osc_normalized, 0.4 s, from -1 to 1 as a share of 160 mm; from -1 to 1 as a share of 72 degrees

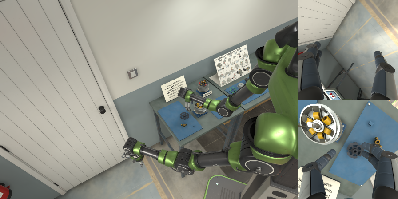R 514 -431 959, -15 0 -99, 5 100 -1, 64, tips 0 -40 145, 12 41 146, -12 40 146. L 727 221 1018, 48 0 -88, -88 0 -48, 126, tips 0 75 145, 12 -74 147, -12 -74 147. Base. Camera 211 614 2184, 40 -58 -71, -89 -43 -15

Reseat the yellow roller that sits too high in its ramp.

[-0.294, -0.147, 0.028, 0.004, 0.137, -0.339, 0.53, 0.000, 0.089, 0.000, 0.000, -0.088, 0.000, 0.000, -0.088, 0.000, 0.000, 0.000, 0.000, 0.000, 0.000, 0.000, -1.00, 0.000, 0.000, 0.000, 0.000, 0.000, 0.000, 0.000, 0.000, 0.000, 0.000, 0.000, 0.000]
